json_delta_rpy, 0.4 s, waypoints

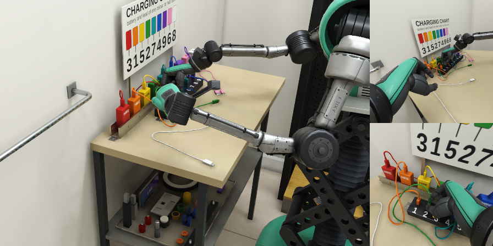R 605 61 58, 9 47 -88, 100 0 10, 1, tips 15 35 124, 16 59 125, 7 44 67, -9 40 59, -21 40 54. L 456 304 163, 7 -62 -78, -79 45 -42, 8, tips 15 -31 125, 15 -64 125, 6 -44 74, -10 -40 66, -21 -39 60. Base. Camera 13 1311 744, 33 -80 -50, -91 -40 4

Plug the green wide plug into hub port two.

{"right": {"position": {"x": -1.5, "y": 0.0, "z": -10.2}, "rotation": {"roll": 0.1, "pitch": 0.5, "yaw": 0.1}, "grip": 0.00, "thumb": {"thumb_x": 7.0, "thumb_y": 44.0, "thumb_z": -26.0}, "index": {"index_x": 9.0, "index_y": -42.1, "index_z": -27.0}, "middle": {"middle_x": 0.0, "middle_y": 1.1, "middle_z": -4.2}, "ring": {"ring_x": -1.0, "ring_y": 1.6, "ring_z": -2.9}, "little": {"little_x": 0.0, "little_y": 1.0, "little_z": -2.0}}, "left": {"position": {"x": -0.1, "y": -0.5, "z": -0.1}, "thumb": {"thumb_x": 0.3, "thumb_y": -0.7, "thumb_z": -0.1}, "index": {"index_x": -0.3, "index_y": 0.7, "index_z": 0.3}, "middle": {"middle_x": -0.1, "middle_y": -0.1, "middle_z": 0.2}, "ring": {"ring_x": -0.1, "ring_y": -0.2, "ring_z": -0.6}, "little": {"little_x": 0.2, "little_y": 0.0, "little_z": 0.1}}, "base": {"forward": 0.0, "left": 0.2, "turn_left": 0.0}}
